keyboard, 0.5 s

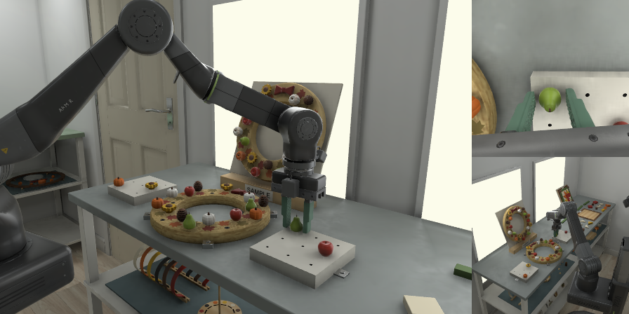R 136 339 761, 0 100 0, 79 0 -62, 40. Base. Camera 384, 0 23 97, 100 0 0

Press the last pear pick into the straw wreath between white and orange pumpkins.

> x24
